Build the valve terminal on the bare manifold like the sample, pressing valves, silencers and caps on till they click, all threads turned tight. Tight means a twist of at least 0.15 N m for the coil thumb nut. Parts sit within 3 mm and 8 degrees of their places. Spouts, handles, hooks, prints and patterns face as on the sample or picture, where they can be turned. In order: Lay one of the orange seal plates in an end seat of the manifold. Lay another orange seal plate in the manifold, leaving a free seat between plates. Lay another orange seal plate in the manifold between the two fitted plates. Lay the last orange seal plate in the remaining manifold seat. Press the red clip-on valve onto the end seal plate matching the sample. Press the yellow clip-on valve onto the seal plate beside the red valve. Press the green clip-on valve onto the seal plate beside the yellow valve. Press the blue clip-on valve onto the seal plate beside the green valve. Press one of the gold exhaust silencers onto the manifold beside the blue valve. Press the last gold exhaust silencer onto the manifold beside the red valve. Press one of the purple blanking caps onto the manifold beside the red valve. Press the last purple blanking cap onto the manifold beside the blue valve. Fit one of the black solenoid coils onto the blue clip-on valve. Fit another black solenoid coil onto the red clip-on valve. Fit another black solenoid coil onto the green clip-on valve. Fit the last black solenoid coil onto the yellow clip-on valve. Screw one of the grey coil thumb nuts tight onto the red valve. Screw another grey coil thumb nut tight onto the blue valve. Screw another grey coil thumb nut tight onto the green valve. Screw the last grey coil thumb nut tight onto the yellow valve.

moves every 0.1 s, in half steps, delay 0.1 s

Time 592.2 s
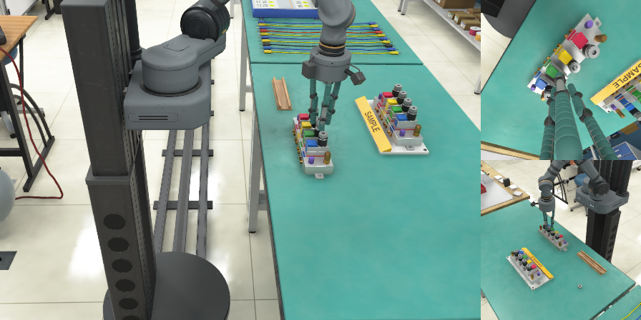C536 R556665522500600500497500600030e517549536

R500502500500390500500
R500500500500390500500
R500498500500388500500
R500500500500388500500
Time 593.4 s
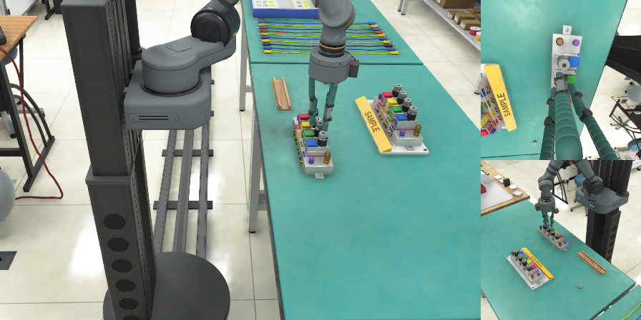C536 R556665522500600501442500418030e520546534

R499500498500388500500
R499500498500388500500
R500500500500388500500
R501500502500388500500
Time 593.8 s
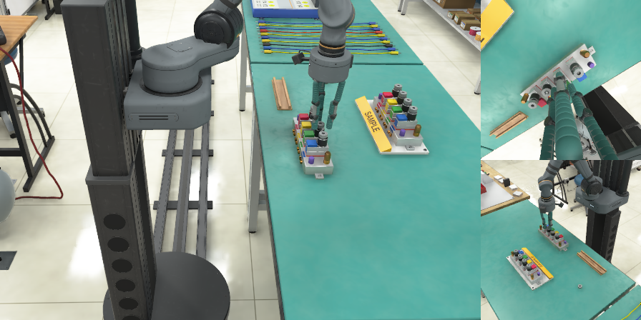C536 R556665522500600500521500402030e521545533

R500500500500388500500
R499500498501390502500
R500500500500390500500
R500500500500388500500
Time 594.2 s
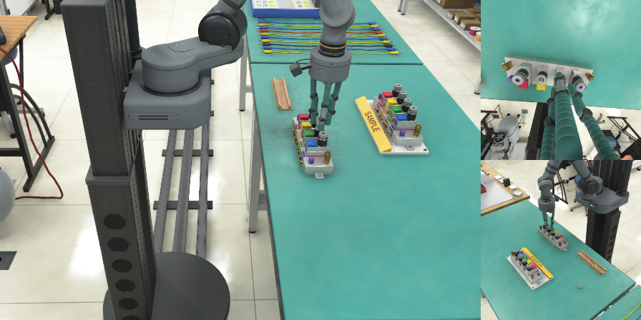C536 R556665522499600500587501450030e522544531

R500500500500388500500
R500500500500390500500
R500500500500390500500
R500500500500388500500e501500496
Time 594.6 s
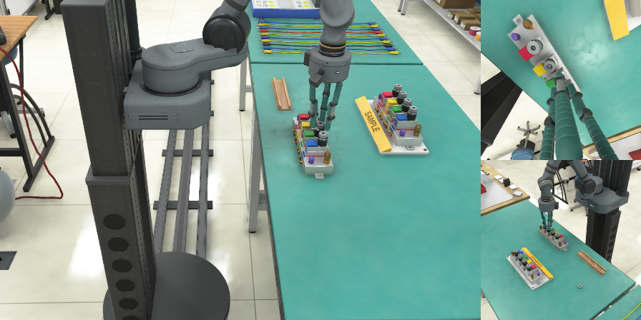C536 R556665522499600500595501531030e523543529

R500500500500394500500
R500500500500430500500
hold
R500500500500496500500
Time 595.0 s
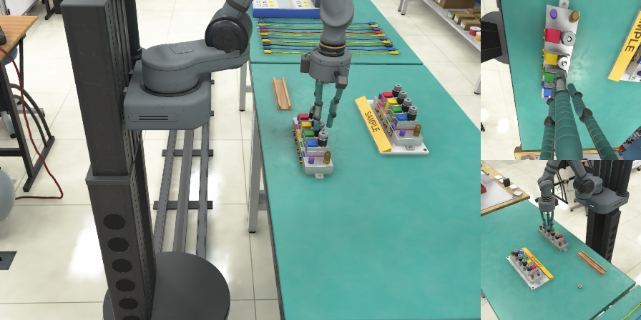C536 R556665522499600500559501581030e523542528

hold
hold
hold
R500500500500500500487
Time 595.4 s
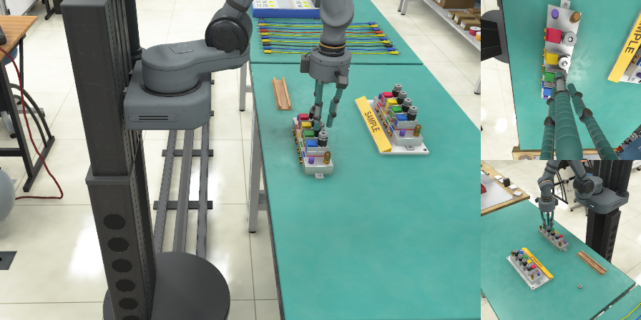C536 R556665522500600500559501581030e523542528

hold
R500500500
hold
hold
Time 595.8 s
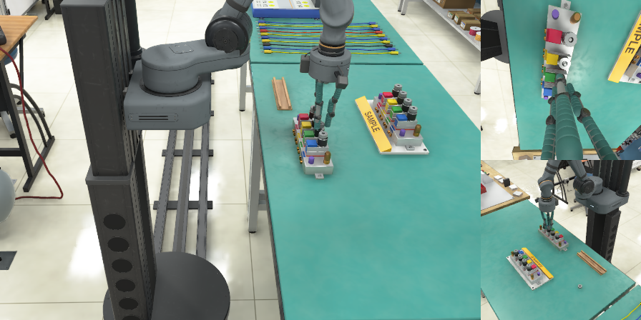C536 R556665523499600500559501581021e523542528

hold
R503500497500520500495
R501500498500560500500
R501500498499592498500
